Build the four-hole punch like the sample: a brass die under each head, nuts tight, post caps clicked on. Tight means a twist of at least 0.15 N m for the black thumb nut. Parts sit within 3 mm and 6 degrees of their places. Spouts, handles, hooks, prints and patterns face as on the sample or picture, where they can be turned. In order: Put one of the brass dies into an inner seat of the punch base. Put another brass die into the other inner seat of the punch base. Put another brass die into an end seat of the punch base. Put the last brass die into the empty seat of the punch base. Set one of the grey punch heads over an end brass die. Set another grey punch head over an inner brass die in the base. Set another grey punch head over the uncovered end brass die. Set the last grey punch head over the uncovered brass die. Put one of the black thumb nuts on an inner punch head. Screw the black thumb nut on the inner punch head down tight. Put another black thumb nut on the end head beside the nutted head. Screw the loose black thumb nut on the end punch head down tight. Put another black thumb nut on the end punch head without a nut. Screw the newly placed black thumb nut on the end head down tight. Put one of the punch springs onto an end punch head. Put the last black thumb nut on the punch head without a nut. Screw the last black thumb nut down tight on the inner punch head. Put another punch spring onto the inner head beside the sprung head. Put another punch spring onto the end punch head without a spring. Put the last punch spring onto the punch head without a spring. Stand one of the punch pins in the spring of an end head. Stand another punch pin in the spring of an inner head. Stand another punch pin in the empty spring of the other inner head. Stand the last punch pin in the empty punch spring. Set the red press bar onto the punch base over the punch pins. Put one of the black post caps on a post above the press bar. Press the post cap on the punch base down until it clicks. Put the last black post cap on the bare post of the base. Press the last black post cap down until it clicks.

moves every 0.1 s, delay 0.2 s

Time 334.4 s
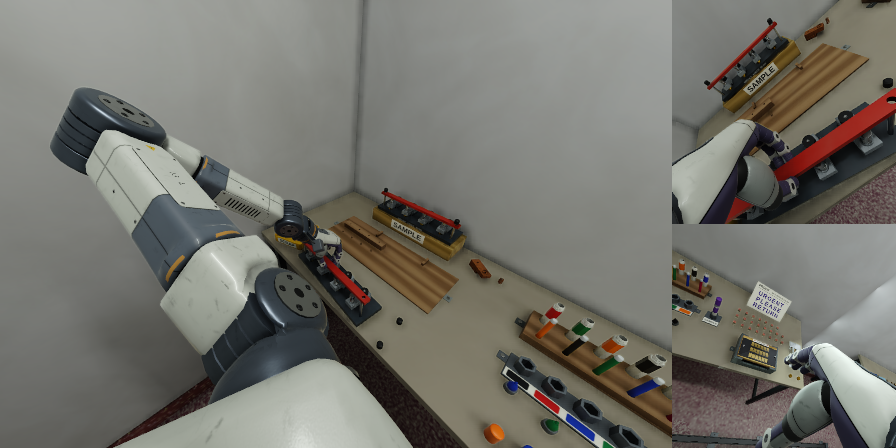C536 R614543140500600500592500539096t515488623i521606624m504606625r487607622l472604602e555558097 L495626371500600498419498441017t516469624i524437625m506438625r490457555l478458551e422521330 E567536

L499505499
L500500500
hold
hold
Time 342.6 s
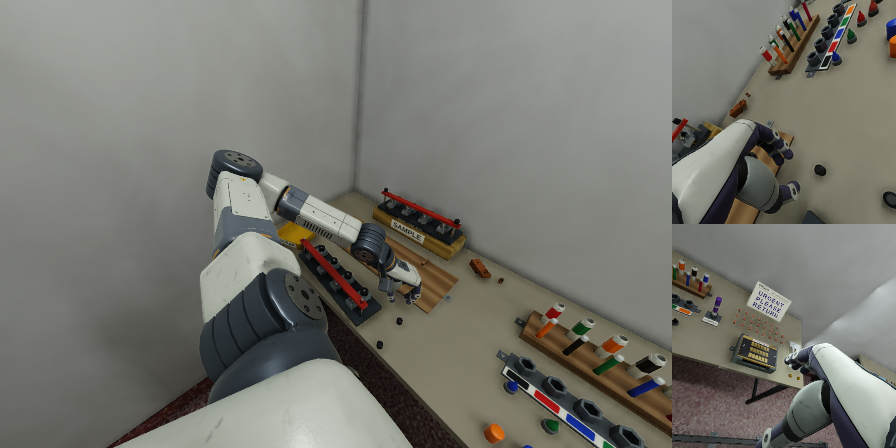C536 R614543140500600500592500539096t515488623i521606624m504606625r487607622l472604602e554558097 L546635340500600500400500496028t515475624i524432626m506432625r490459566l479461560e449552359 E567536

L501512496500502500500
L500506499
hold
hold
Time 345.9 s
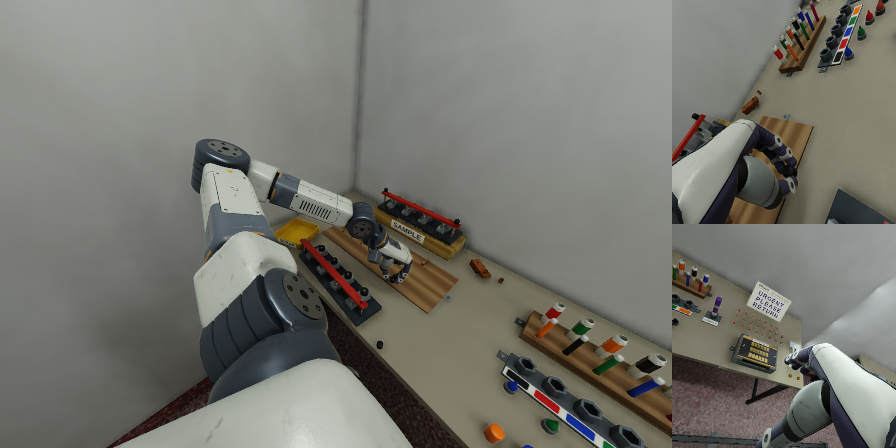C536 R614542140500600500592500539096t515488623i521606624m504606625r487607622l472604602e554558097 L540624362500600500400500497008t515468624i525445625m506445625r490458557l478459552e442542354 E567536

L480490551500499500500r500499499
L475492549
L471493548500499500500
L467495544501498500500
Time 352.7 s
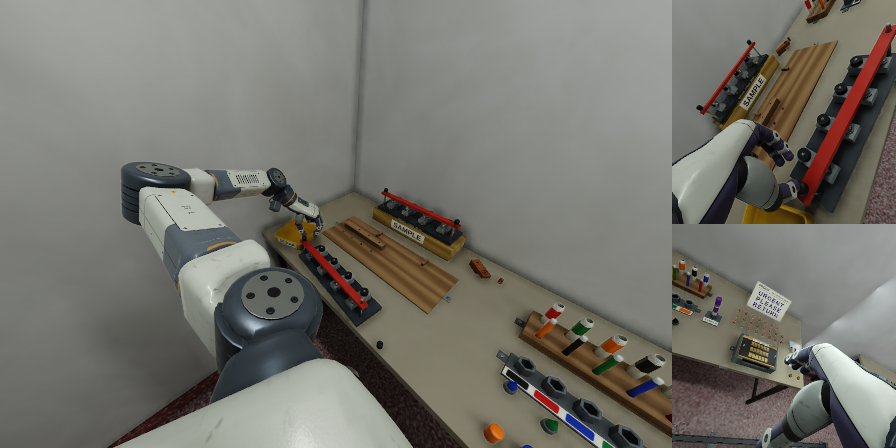C536 R614543140500600500592500539096t515488623i521606624m504606625r487607622l472604602e554559097 L477624406500600501400500490023t515472624i524434626m507434625r490460566l478460559e420548339 E567536

hold
hold
hold
L500514501t500502502
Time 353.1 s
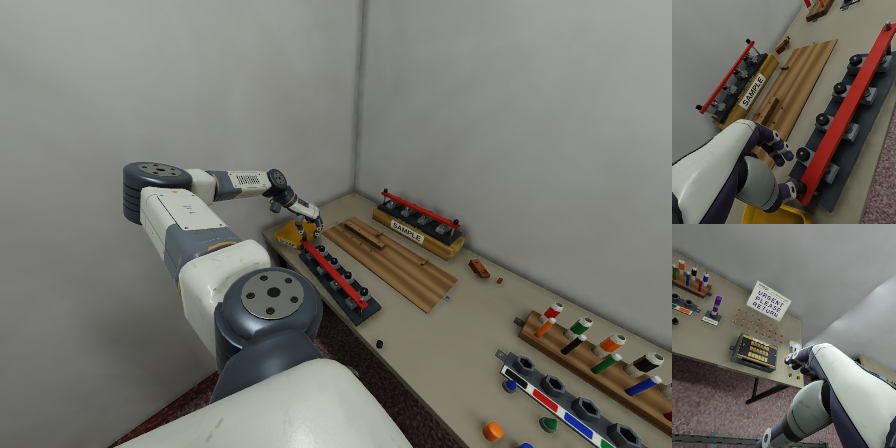C536 R614543140500600500592500539096t515488623i521606624m504606625r487607622l472604602e554559098 L477624407499600501401499490022t515471623i524434626m507434625r490460566l478460559e421548340 E567536

L500516501
L500517502
L500518502
Lt501502501
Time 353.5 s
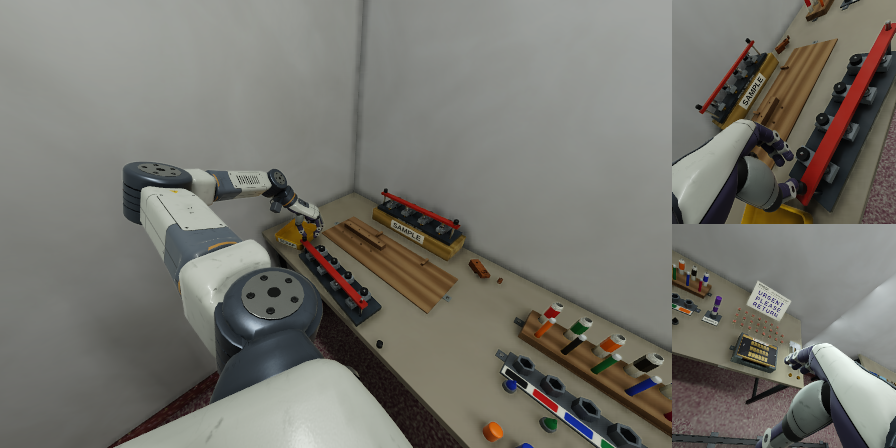C536 R614543140500600500592500539096t515488623i521606624m504606625r487607622l472604602e554559098 L477624407499600501401499490022t514471624i524434626m507434625r490460566l478460559e421548340 E567536

L500519502t501503501
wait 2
L499511502t501503502
L501502502t502505502i500498500m500498500
L512490502499502498500t502506502
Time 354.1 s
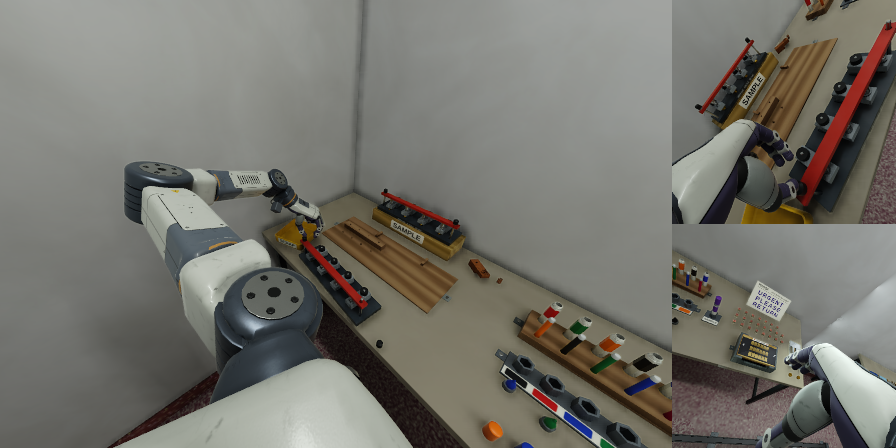C536 R614544140500600501592500539096t515488623i521606624m504606625r487607622l472604602e554559098 L477624407499600501401499490023t514472624i524434626m507434625r490460566l478460559e421548341 E567536

L525480502499504498500t501506501i500498500
L540478500500507499500t500501499
L549486497500509500500t499498499
R501501499 L553494494500512500500
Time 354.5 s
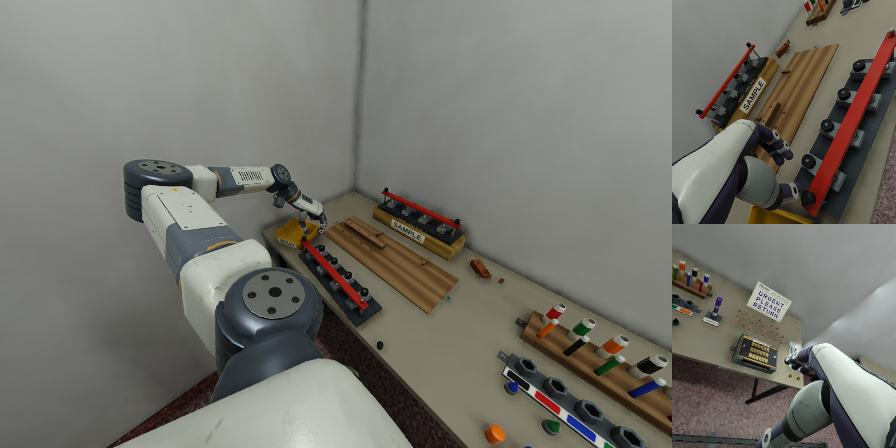C536 R614542140500600500592500539096t515488623i521606624m504606625r487607622l472604602e555558096 L484619406500600499400500494031t516477626i524432626m507432625r490460566l478460559e424547341 E567536

L552498491500514500500
L548500484500516499500
L543500476500516499500
L537501468500517500500
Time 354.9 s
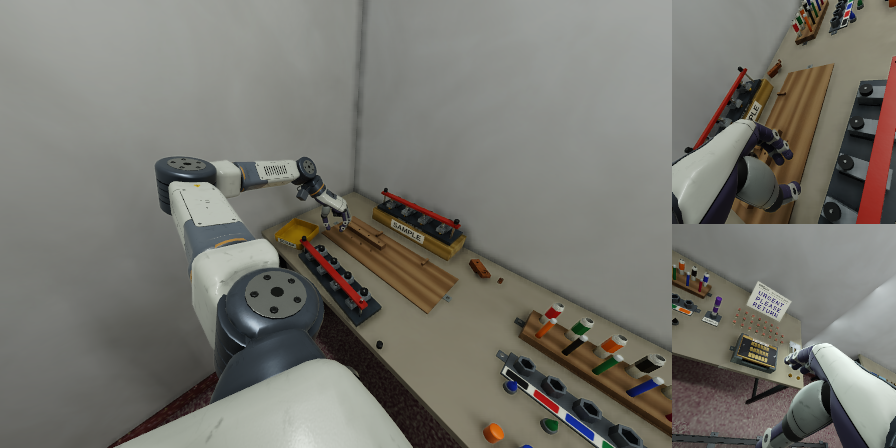C536 R614543140500600500592500539096t515488623i521606624m504606625r487607622l472604602e554559096 L505616403499600500401499512029t515475625i524432626m507432625r490460566l478460559e433549349 E567536

L532502462500516500500
L526503456500516500500
L520504454500515500500
L516505450500514499500
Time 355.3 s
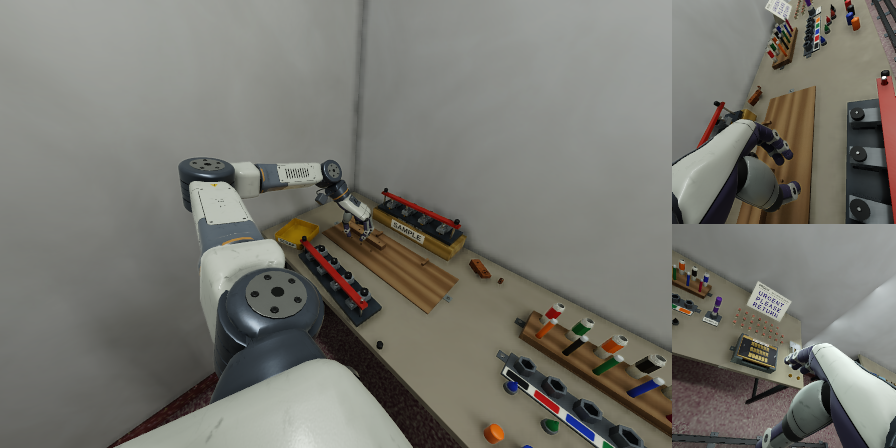C536 R614543140500600500592500539096t515488623i521606624m504606625r487607622l472604602e554559097 L520617389499600500406500535028t515475625i524432626m507432625r490460566l478460559e437551352 E567536

L513506449499513499500
L510507446499512500500
L508508447500511500500
L506509446500510500500
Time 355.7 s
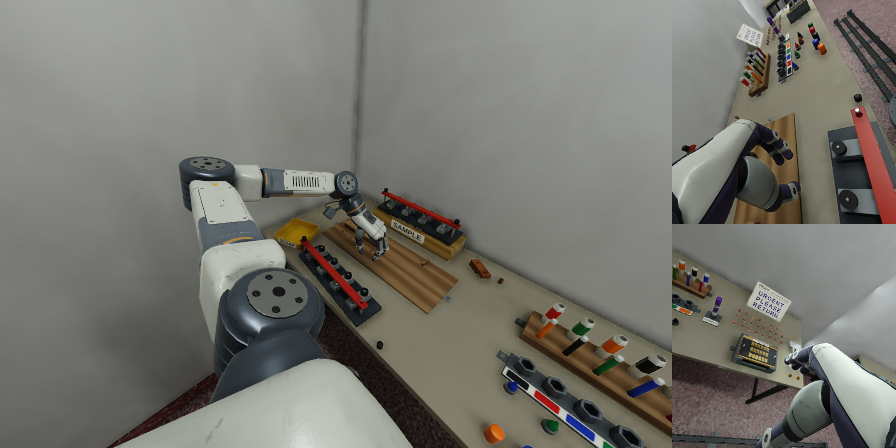C536 R614543140500600500592500539096t515488623i521606624m504606625r487607622l472604602e554559097 L527619369500600500415500553028t515475625i524432626m507432625r490460566l478460559e436550352 E567536

L504510447499510500500
L504512447499509500500
L503516447499508500500
L502521449500508500500
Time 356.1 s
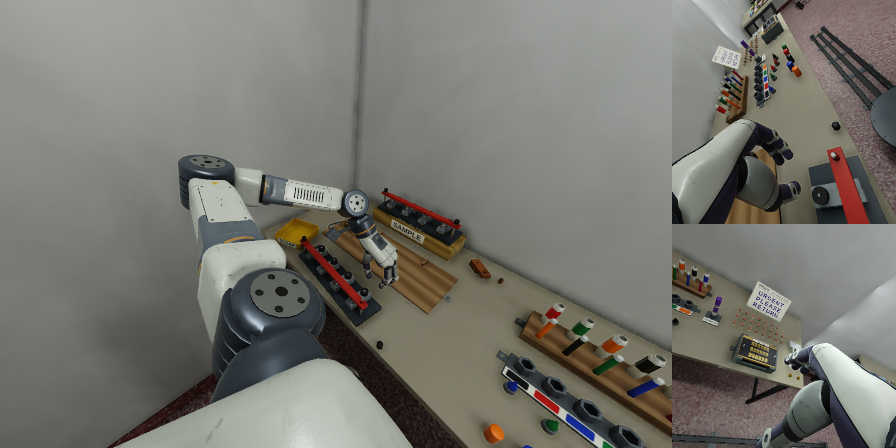C536 R614543140500600500592500539096t515488623i521606624m504606625r487607622l472604602e554559097 L529622346500600500424500565028t515475625i524432626m507432625r490460566l478460559e437549352 E567536

L502525453500508500500
L502529464499507499500
L501531474499505499500
L500526486500503500500
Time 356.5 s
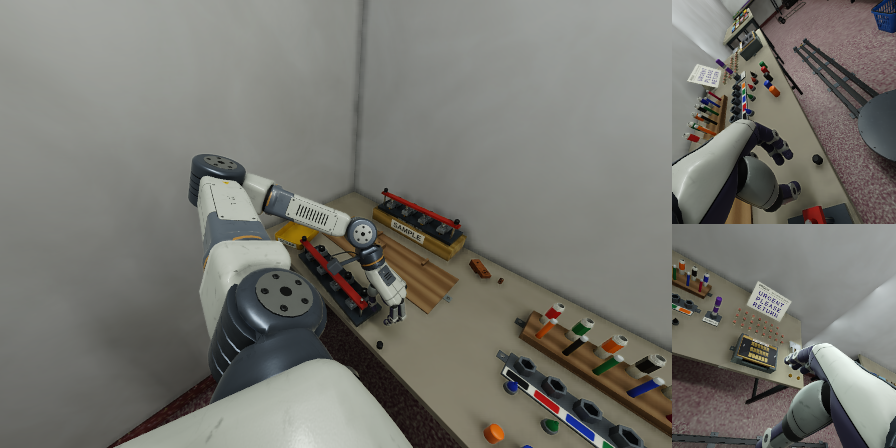C536 R614543140500600500592500539096t515488623i521606624m504606625r487607622l472604602e554559097 L530631326499600500432499573028t515475625i524432626m507432625r490460566l478460559e443551356 E567536

L500517495500502500500
L499508499
L500503500
hold
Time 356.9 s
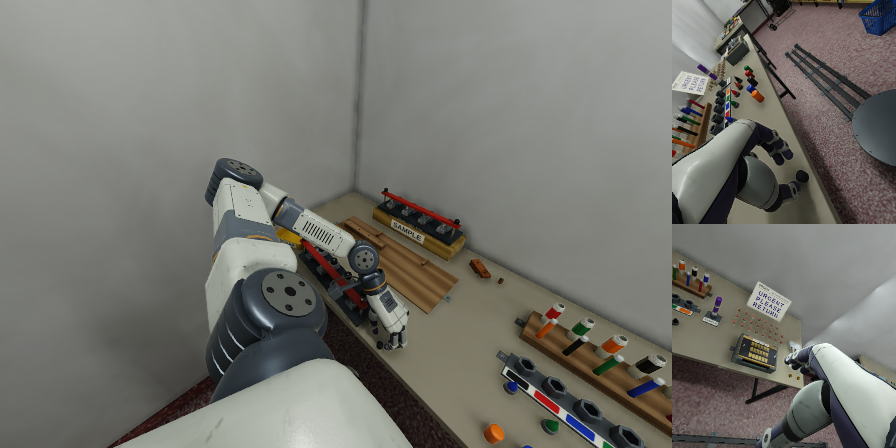C536 R614543140500600500592500539096t515488623i521606624m504606625r487607622l472604602e554559096 L530641321500600500435500576028t515475625i524432626m507432625r490460566l478460559e447554358 E567536

hold
hold
L500506501
L500512501
L500515501
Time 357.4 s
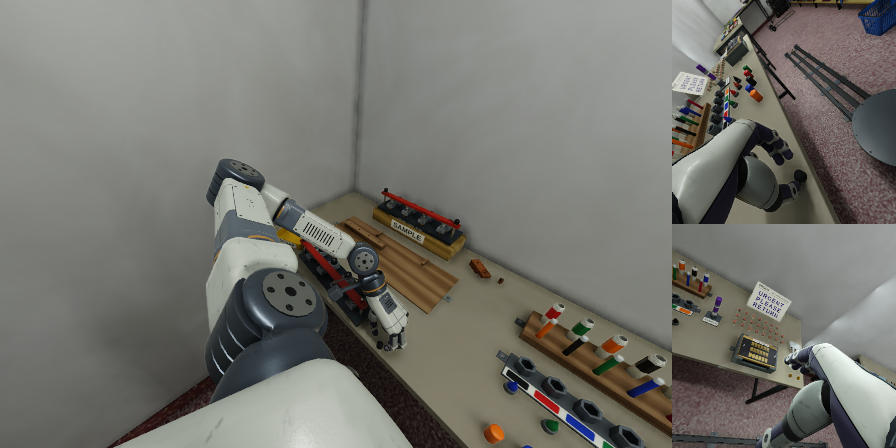C536 R614543140500600500592500539096t515488623i521606624m504606625r487607622l472604602e554559096 L530642321500600500435500576028t515475625i524432626m507432625r490460566l478460559e447555358 E567536

L500515501t500493499i500506499m500505500
L499512500i500506499
L499508500i500505500m500505500
L500504500t500496500i500504500m500505500
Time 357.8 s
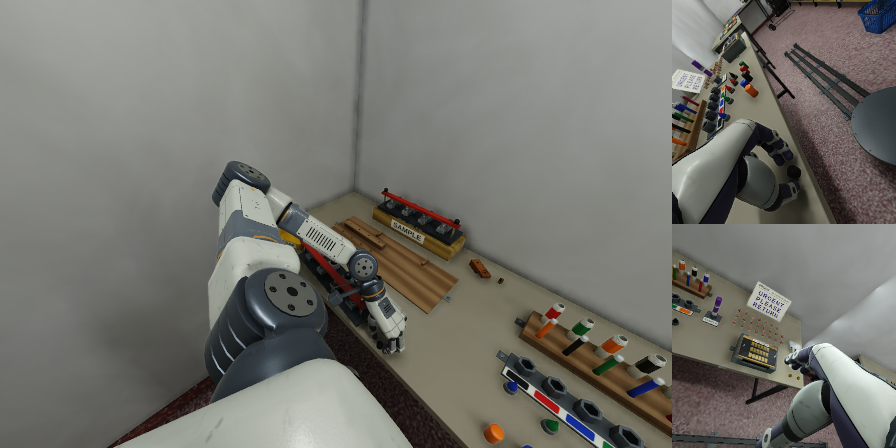C536 R614543140500600500592500539096t515488623i521606624m504606625r487607622l472604602e554559096 L530648321500600500435500576020t515470624i524436625m507435625r490460566l478460559e450557359 E567536

Li500504500m500505500
Lt500497500i500505500m500505500
Lt500501500i500499500m500505500
Lm500505500
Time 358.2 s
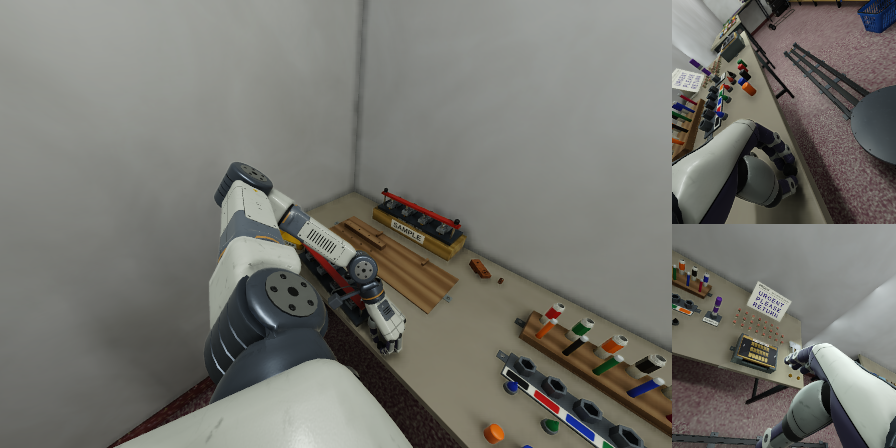C536 R614543140500600500592500539096t515488623i521606624m504606625r487607622l472604602e554559097 L530649321500600500435500576012t515467625i524440625m507441625r490460566l478460559e450557359 E567536

Lt500499500i500501500m499500500
Lt500492498i499505499m499501499
Lt501487497i499507499m499503498r500500497l501500497
Lt500491498i499504499
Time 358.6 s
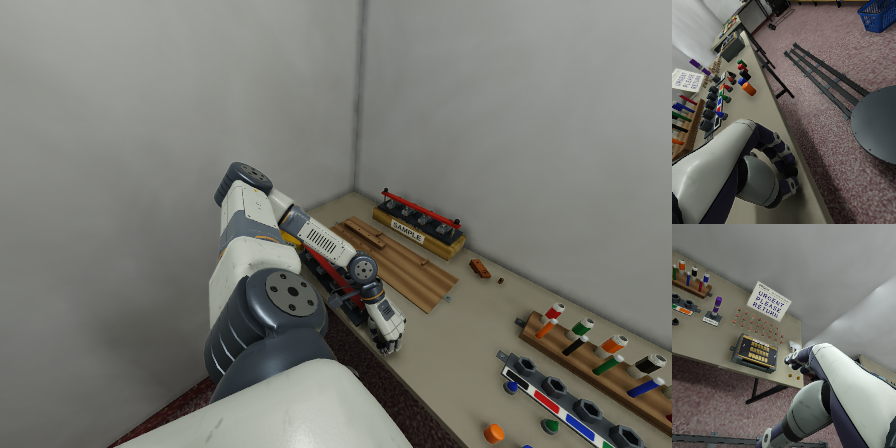C536 R614543140500600500592500539096t515488623i521606624m504606625r487607622l472604602e554559096 L530649321500600500435500576011t515468624i524440625m506443625r490460566l478460559e450557359 E567536

Lt501491497i499505498m500504498r500500497
Lr500500497l501500498
L500496500i499506498l501500498
L500489500r500500497l500500498
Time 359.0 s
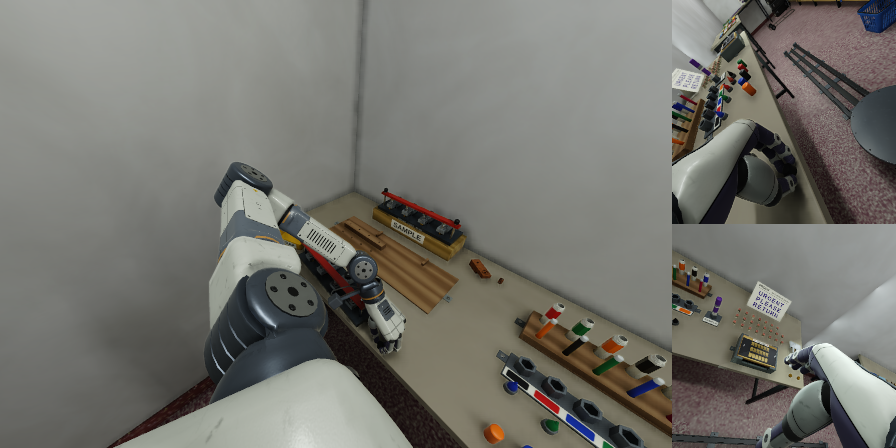C536 R614543140500600500592500539096t515488623i521606624m504606625r487607622l472604602e554559096 L530649321500600500435500576009t515466624i524441625m506443625r490460562l479460556e450557359 E567536

L500476502r500500497l500500498
L501463505500499500500
L502456513500497500500r500499497l500499498
L502456523500497500500e479492489
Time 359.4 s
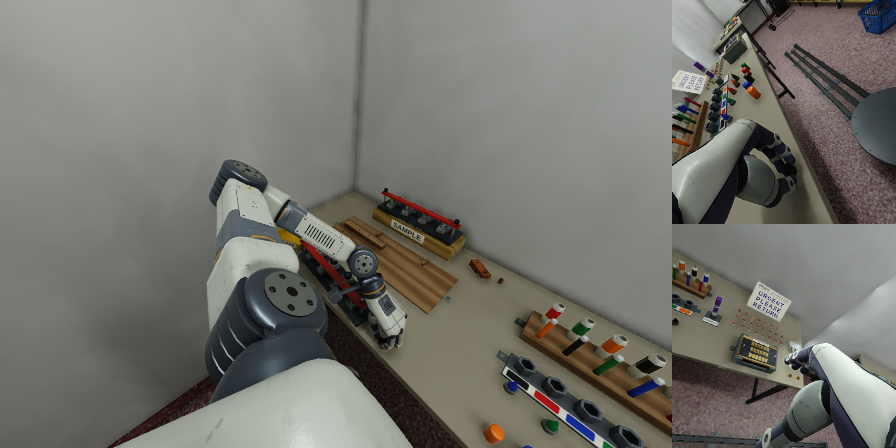C536 R614543140500600500592500539096t515488623i521606624m504606625r487607622l472604602e554559096 L530640322500600500435500576009t515466624i524441625m506443625r490460559l479460554e446554357 E567536

L501462534500497500500t501490497m500504498l500499498
L498472542500497500500t501488497i499507498m500505498r500499499
L490481539500496501500t502487496l500499499
L477490524m500506498r499498499
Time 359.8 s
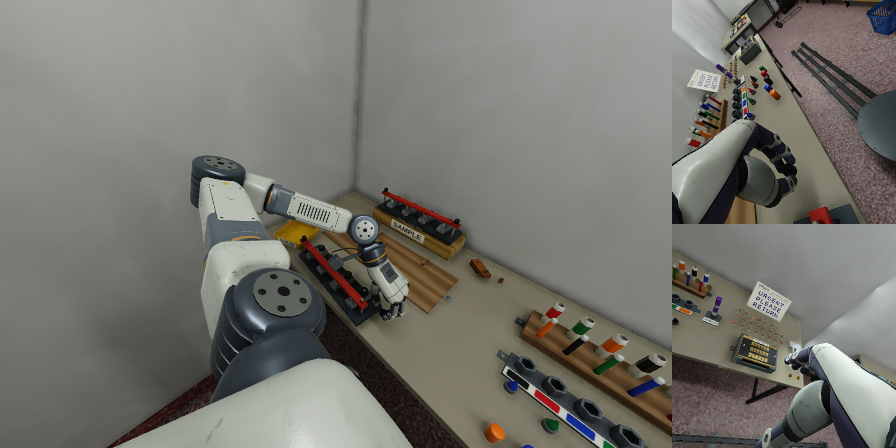C536 R614542140500600500592500539096t515488623i521606624m504606625r487607622l472604602e554558097 L530624335500600500431500573009t515466624i524441625m506444625r490459557l478459551e439550353 E567536

L473497508500498500500m500506497
L479502499
L489504498
hold
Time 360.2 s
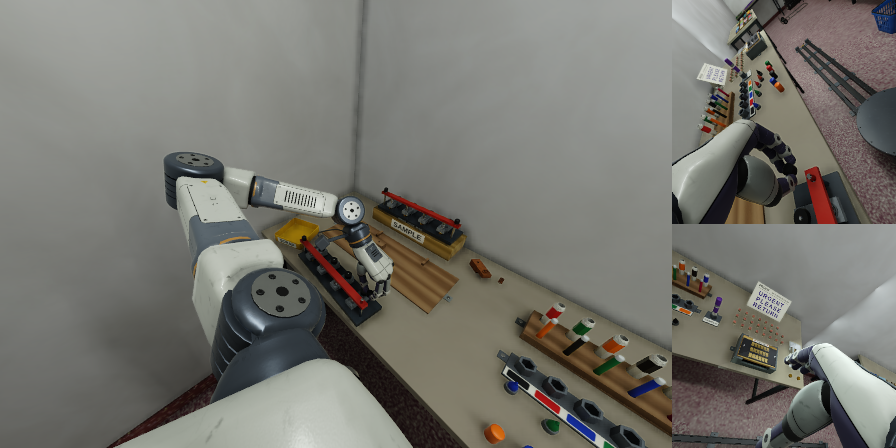C536 R614542140500600500592500539096t515488623i521606624m504606625r487607622l472604602e555558097 L521621341500600500429500570008t515466624i524441625m507444625r490457556l478458551e431546348 E567536

L500502500
hold
hold
hold
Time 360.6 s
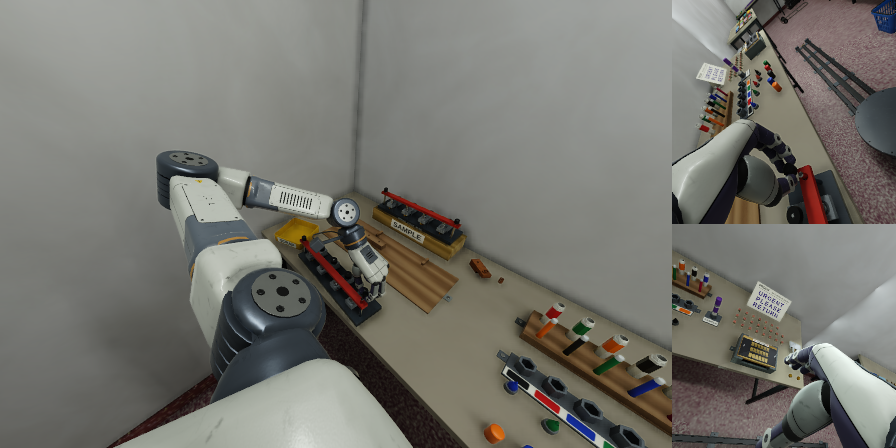C536 R614542140500600500592500539096t515488623i521606624m504606625r487607622l472604602e554558096 L520622340500600500429500570008t515466624i524441625m507444625r490457556l478458551e430546347 E567536

hold
L499501500i498508497
L498502500
L496503500
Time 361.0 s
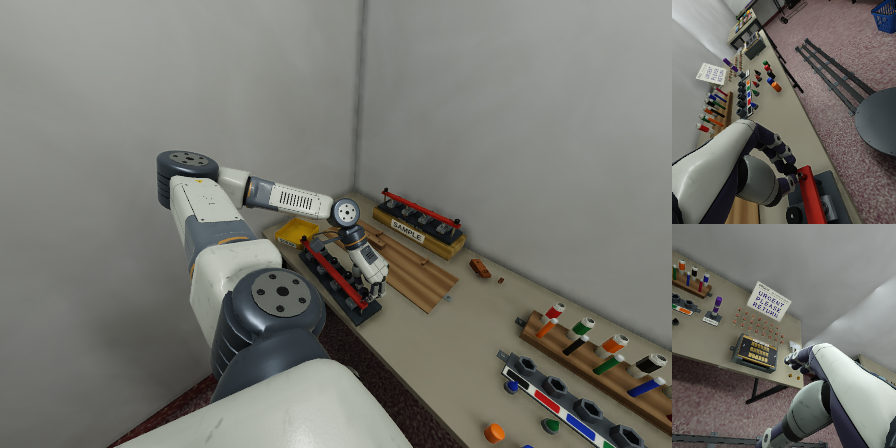C536 R614542140500600500592500539096t515488623i521606624m504606625r487607622l472604602e554558097 L520622340500600500429500570008t515466624i524441625m507444625r490457556l478458551e430546347 E567536

L495504500
L496504500
L498505500
L499506501
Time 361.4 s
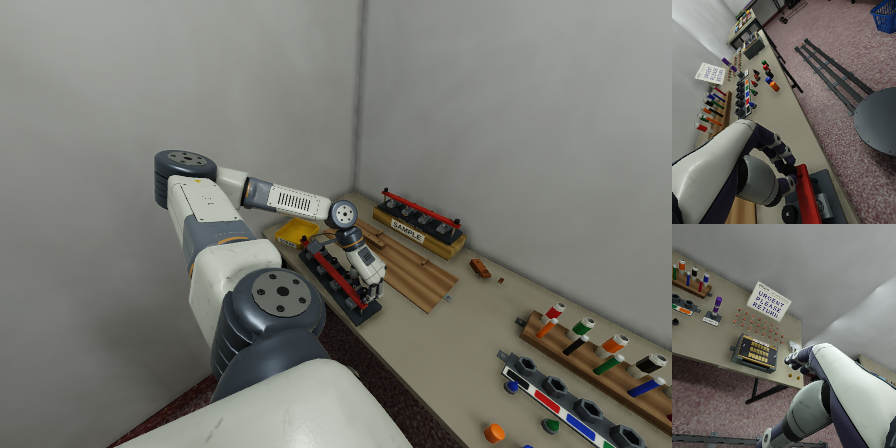C536 R614542140500600500592500539096t515488623i521606624m504606625r487607622l472604602e554558097 L518624340500600500429500570008t515466624i524442625m507444625r490457556l478458551e430545346 E567536

L500506501
L500506500
L500506500
L500506500
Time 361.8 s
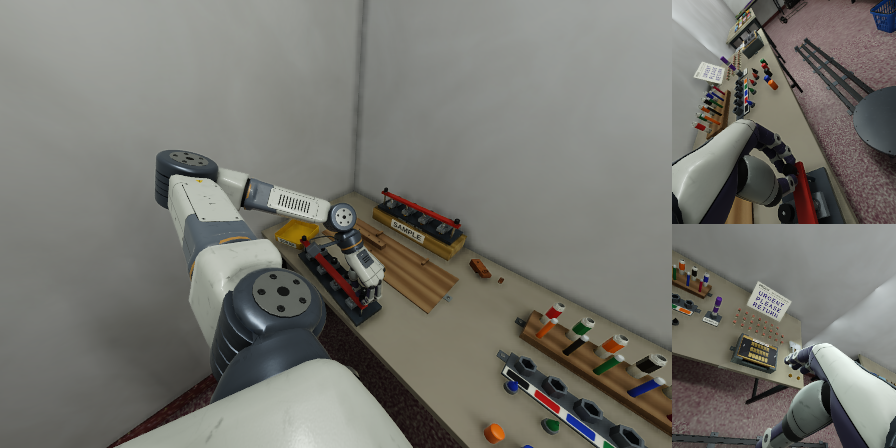C536 R614542140500600500592500539096t515488623i521606624m504606625r487607622l472604602e554558097 L518626341500600500429500570008t515466624i524442625m507444625r490457556l478458551e430546347 E567536

hold
Lm499504499
hold
hold
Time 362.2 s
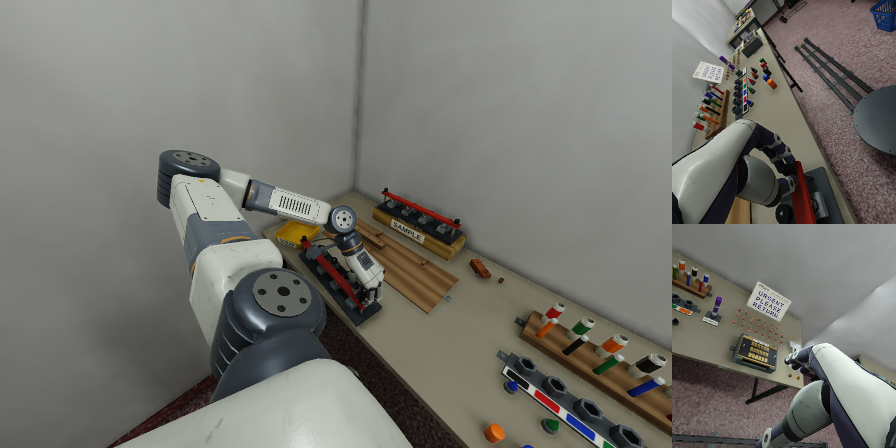C536 R614542140500600500592500539096t515488623i521606624m504606625r487607622l472604602e554558097 L518627341500600500429500570008t515466624i524442625m506444625r490457556l478458551e431546347 E567536

L500500501
hold
L500501500
hold
L500500500
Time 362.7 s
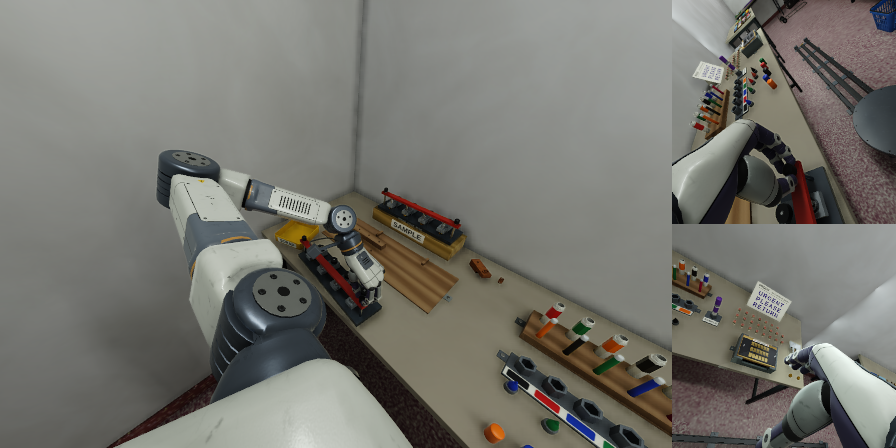C536 R614542140500600500592500539096t515488623i521606624m504606625r487607622l472604602e554558097 L518627341500600500429500570008t515466624i524442625m506444625r490457556l478458551e430546347 E567536

hold
R499500500
hold
Lt501491497i499505498m500503498
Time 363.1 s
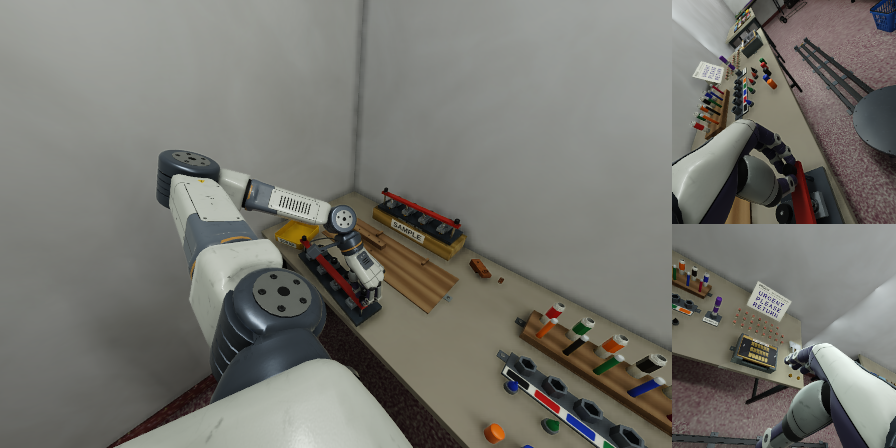C536 R614542140500600500592500539096t515488623i521606624m504606625r487607622l472604602e554558097 L518627341500600500429500570008t515466624i524442625m506444625r490457556l478458551e430546347 E567536

L500502500t500497499i500501499m500501499
L500503500t500501500i500499500m500499500
Lt500503500i500497500m500496500
Lt500505500i500494500m500493500
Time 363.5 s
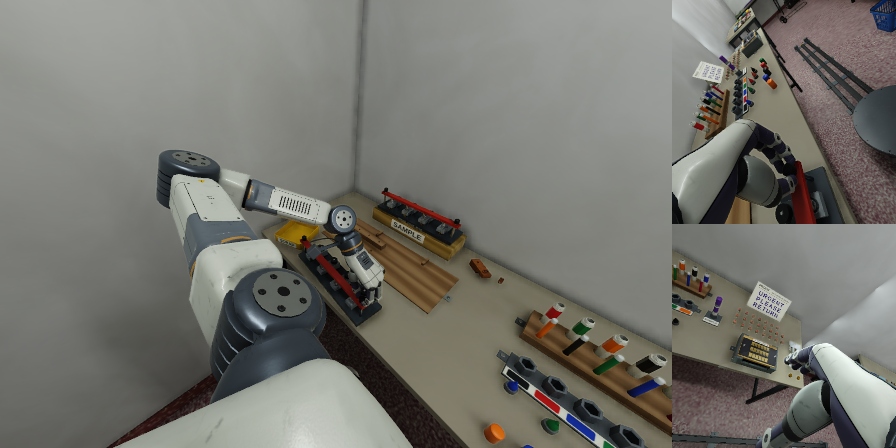C536 R614542140500600500592500539096t515488623i521606624m504606625r487607622l472604602e554559097 L518627341500600500429500570010t515467624i524441625m506444625r490457556l478458551e430546347 E567536

Lt500506500i500493500m500490500r500502503l500501501
Lt500503500i500496500m500494500r500502506l501502505
Lm501497501r500501505l500501504
Lr500500503l501501506
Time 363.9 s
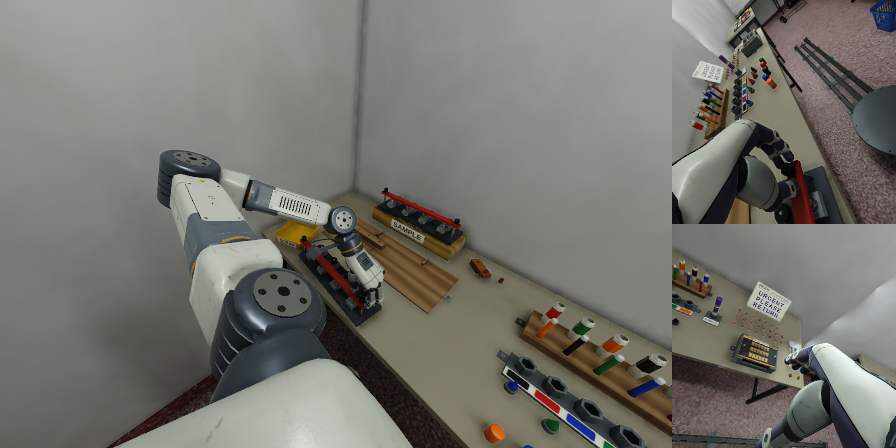C536 R614542140500600500592500539096t515488623i521606624m504606625r487607622l472604602e554559096 L518628341500600500429500570023t515473624i524434625m506434625r490459559l478459553e431546347 E567536

Lr500500502
L500499500r500500502l501501503
L500494500r500500502
L500489500r500500502l500500501
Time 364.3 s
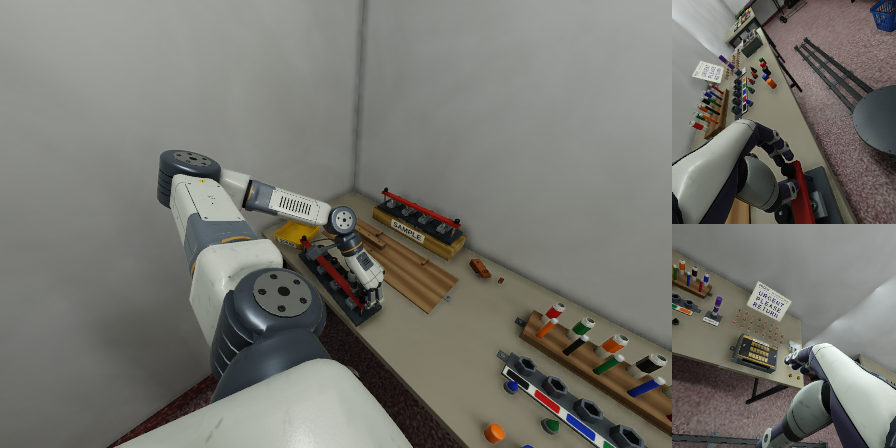C536 R614542140500600500592500539096t515488623i521606624m504606625r487607622l472604602e554559097 L518628341500600500429500570023t515472624i524434625m507434626r490459563l479461558e431546347 E567536

R500500499 L500485500r500500502l500500501
L500486499r500500502
L504492496
L507497493
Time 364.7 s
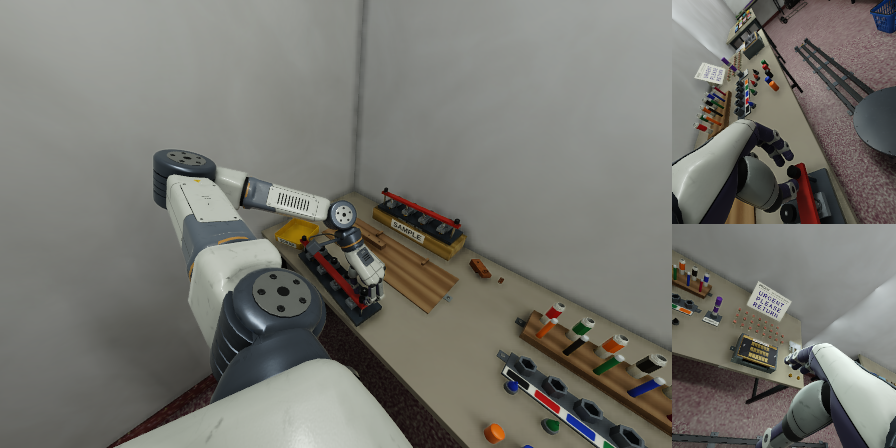C536 R614542140500600500592500539096t515488623i521606624m504606625r487607622l472604602e554559097 L518622340500600500429500570023t515472624i524434625m507434626r490459565l479461560e429545346 E567536

L509500492
L508500493
L505502496
L501505498
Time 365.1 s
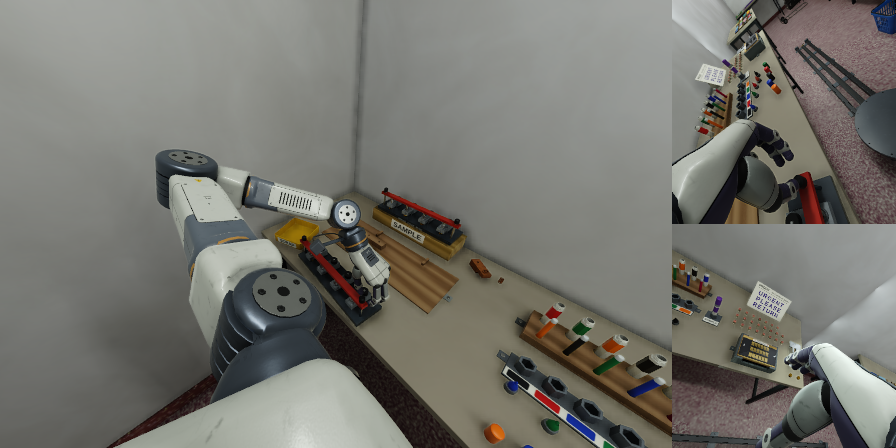C536 R614542140500600500592500539096t515488623i521606624m504606625r487607622l472604602e554559096 L521622337500600500429500570023t515472624i524434625m507434626r490459566l479461560e431545347 E567536

L500507500
L500508500
L500510500
L500513500t500500501
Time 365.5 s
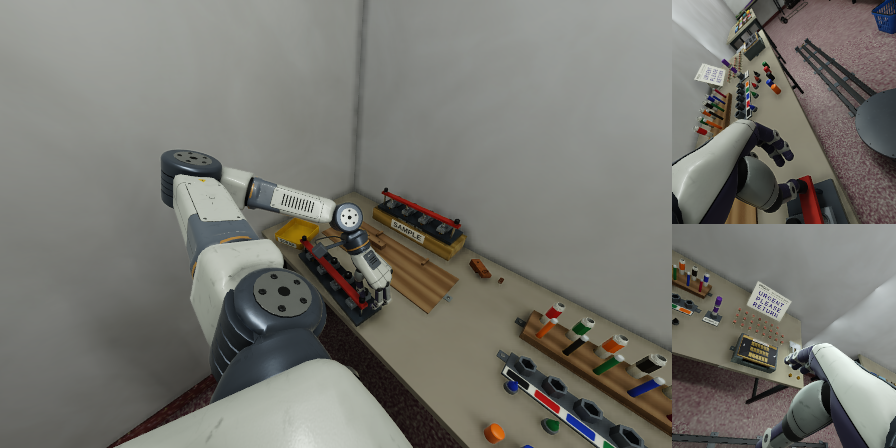C536 R614542140500600500592500539096t515488623i521606624m504606625r487607622l472604602e554559097 L522623337500600500429500570024t515472624i524434625m507434626r490459566l479461560e432546348 E567536

L500516501
L500517501
Lt500499501
Lt500499501
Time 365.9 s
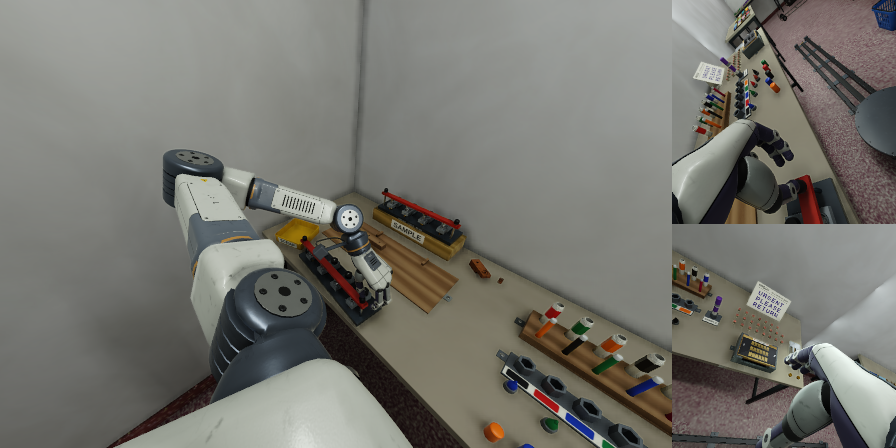C536 R614543140500600500592500539096t515488623i521606624m504606625r487607622l472604602e555559098 L522624338499600502428498570024t515473624i524434625m507434626r490459566l479461560e433546350 E567536

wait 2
L501517501
Lt501499502
hold
L500513501
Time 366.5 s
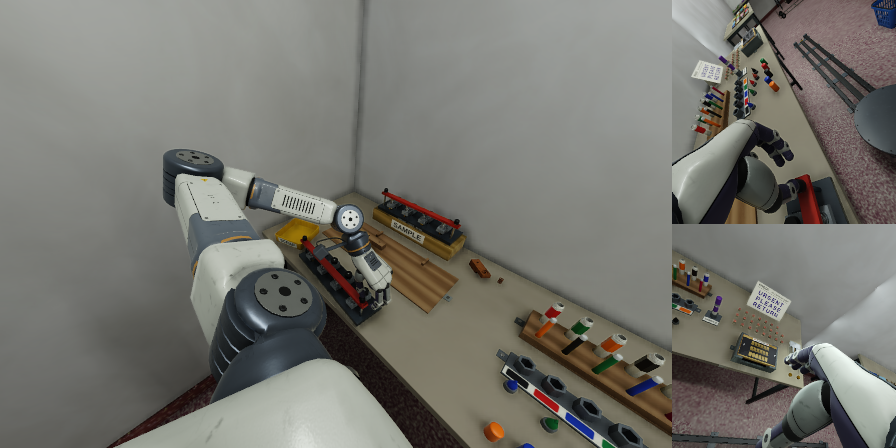C536 R614543140500600500592500539096t515488623i521606624m504606625r487607622l472604602e555559098 L522624338499600503428497570024t515473624i524434625m507434626r490459566l479461560e433546350 E567536

L500508501
L500505501
L500501501
L500498500t500499500
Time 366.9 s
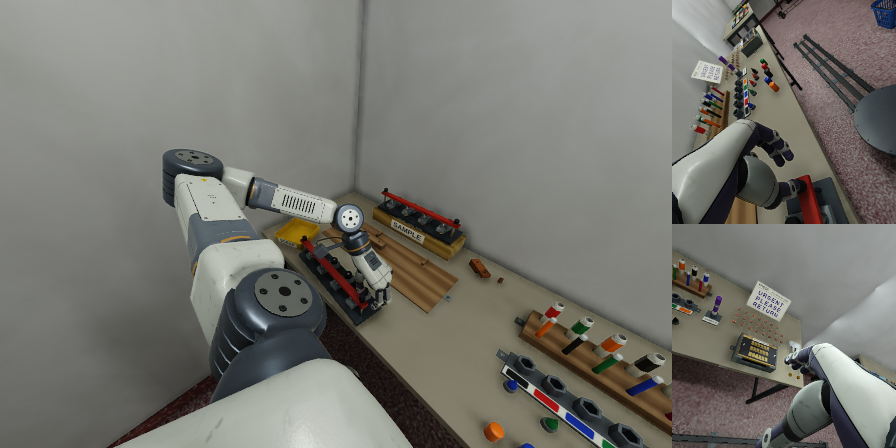C536 R614542140500600500592500539096t515488623i521606624m504606625r487607622l472604602e554559097 L521623338499600502429497570023t515472625i524434625m507434626r490459566l479461560e432546349 E567536

L500496500
L500496500t500500499
hold
Lt499501499
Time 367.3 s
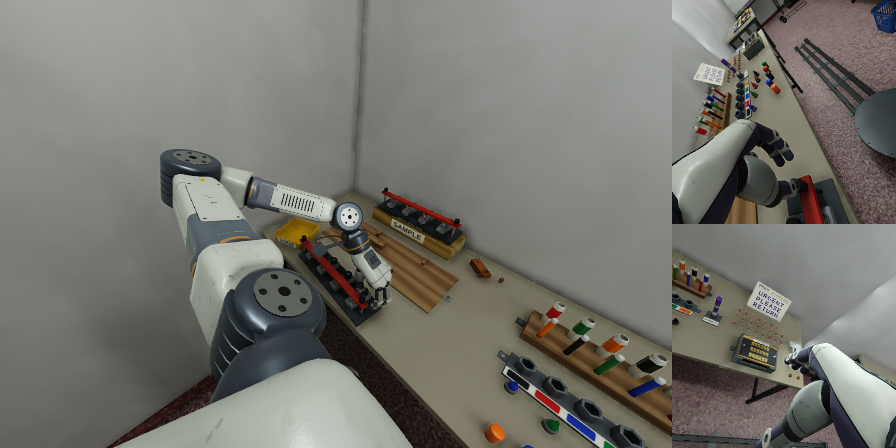C536 R614542140500600500592500539096t515488623i521606624m504606625r487607622l472604602e554558097 L521622337500600500429499570022t516471626i524434625m507434626r490459566l479461560e431545348 E567536

hold
hold
L500494500
L500486500t500506500i499494501m500494500
L500474500t500514500i499486501m500487500
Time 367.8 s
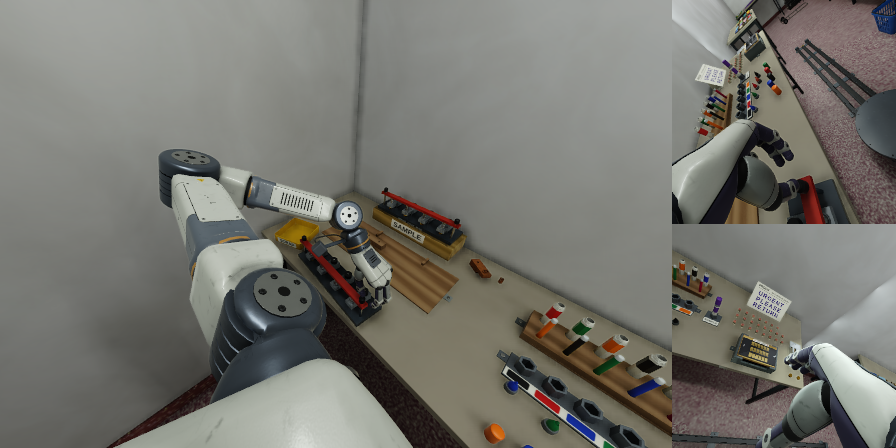C536 R614542140500600500592500539096t515488623i521606624m504606625r487607622l472604602e554558096 L521622337500600500429500570023t515472624i524434625m507434626r490459566l479461560e431545347 E567536

L500466502
L500461508
L499463515
L499475523
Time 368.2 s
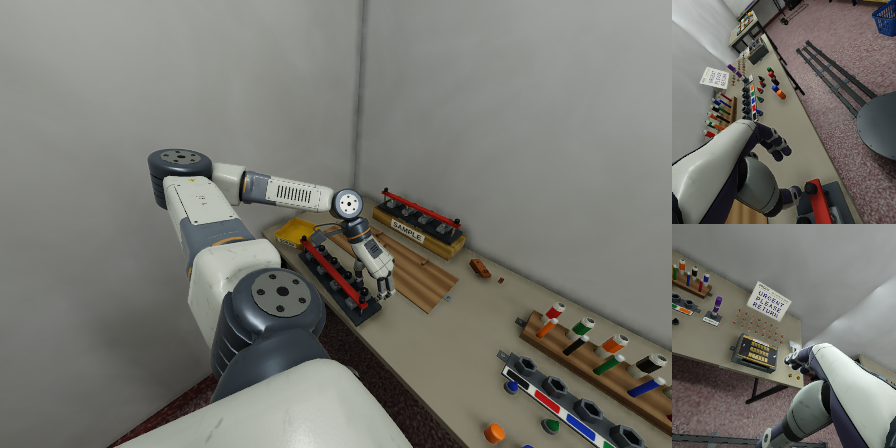C536 R614542140500600500592500539096t515488623i521606624m504606625r487607622l472604602e554559097 L521610338500600500429500570048t515484624i523422626m507422626r490459566l479461560e428544345 E567536

L499488527
L499498523
L499502515
L499503506
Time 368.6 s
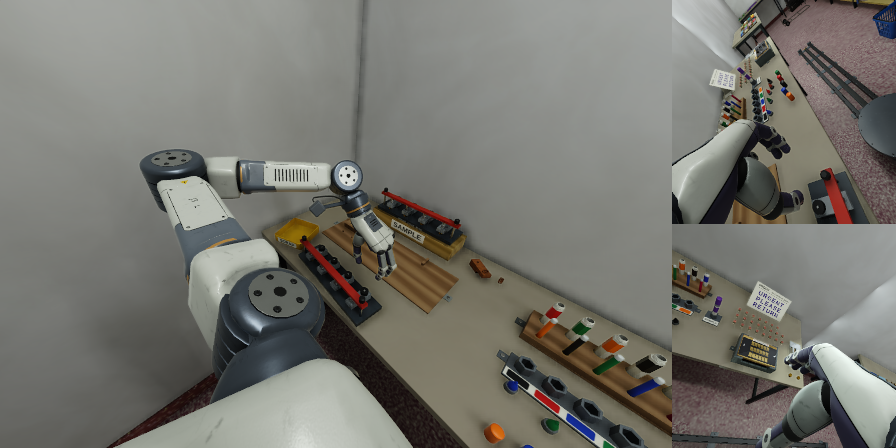C536 R614542140500600500592500539096t515488623i521606624m504606625r487607622l472604602e554559097 L521601347500600500429500570050t515486624i523421626m507421626r490459566l479461560e429545346 E567536

hold
hold
hold
hold
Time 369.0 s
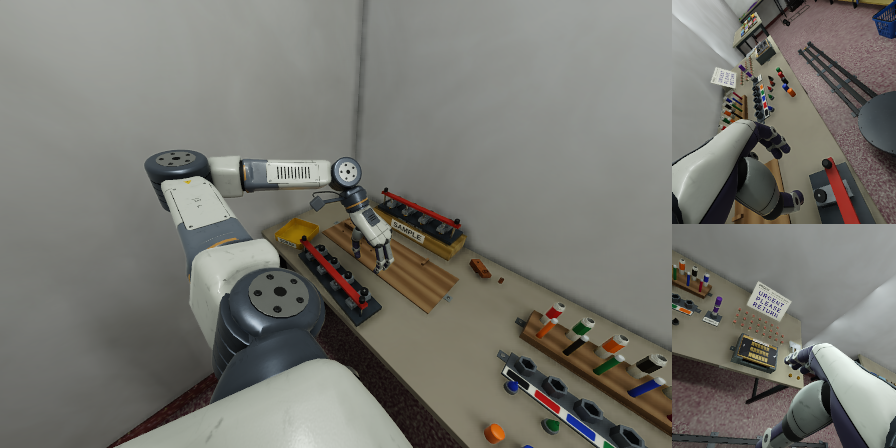C536 R614542140500600500592500539096t515488623i521606624m504606625r487607622l472604602e554559097 L521602350500600500429500570051t515486624i523421626m507421626r490459566l479461560e429545346 E567536

hold
hold
hold
hold
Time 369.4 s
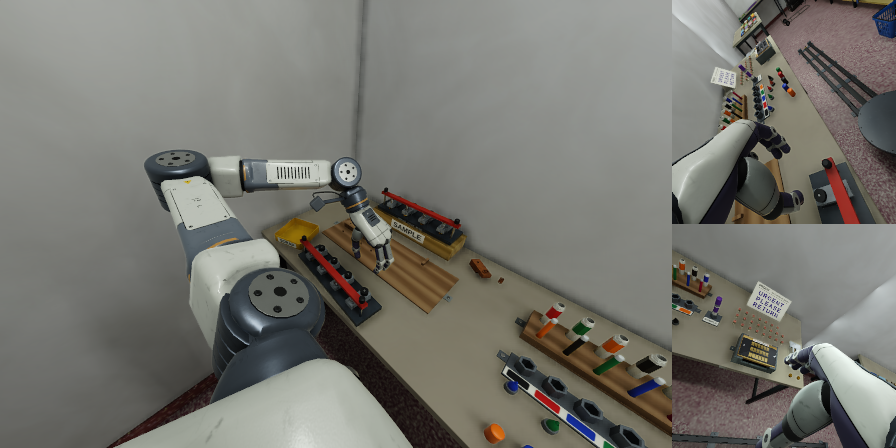C536 R614542140500600500592500539096t515488623i521606624m504606625r487607622l472604602e554559096 L521602350500600500429500570051t515486624i523421626m507421626r490459566l479461560e429545346 E567536

hold
hold
hold
hold
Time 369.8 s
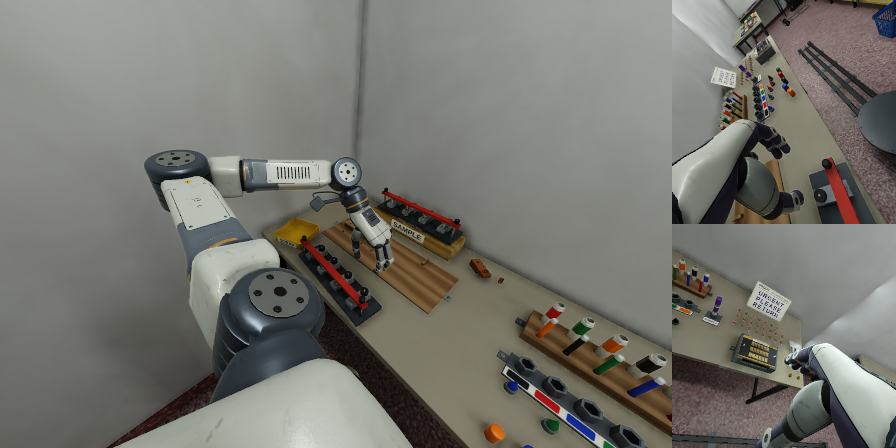C536 R614542140500600500592500539096t515488623i521606624m504606625r487607622l472604602e554559097 L521602350500600500429500570051t515486624i523421626m507421626r490459566l479461560e429545346 E567536

done
